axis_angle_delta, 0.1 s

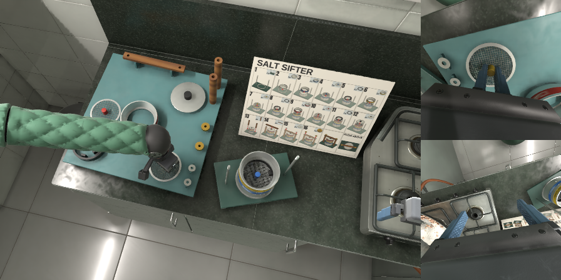R 548 -424 304, 0 0 -100, 0 100 0, 110. L 617 227 63, 0 0 -100, 45 89 0, 16. Camera 333 3 1088, 37 9 -93, 24 -97 0

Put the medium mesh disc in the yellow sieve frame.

right position: 0.0 0.0 0.0
left position: 0.0 -0.2 2.6; rotation: -0.45 -0.09 0.89 0.6; gripper: 0.0
